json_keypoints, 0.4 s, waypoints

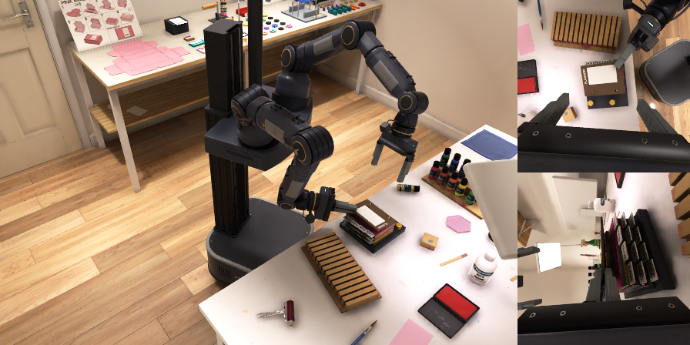R 464 -239 846, 94 32 -13, -8 -16 -98, 4. L 536 -174 997, -7 -33 -94, -80 59 -14, 110. Base. Camera 623 -1262 1826, -35 69 -64, 89 45 0
{"right": {"points": [351.9, -278.4, 861.0, 465.3, -237.6, 857.7, 463.5, -241.3, 834.3]}, "left": {"points": [544.8, -133.9, 1109.6, 484.1, -135.6, 987.4, 587.8, -211.8, 1006.1]}, "base": [0.0, 0.0, 0.000]}

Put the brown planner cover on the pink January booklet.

{"right": {"points": [351.3, -278.9, 860.0, 465.3, -237.0, 864.2, 462.3, -242.9, 825.9]}, "left": {"points": [544.7, -133.8, 1110.1, 484.1, -135.6, 987.8, 587.8, -211.8, 1006.7]}, "base": [0.1, 0.0, 0.000]}
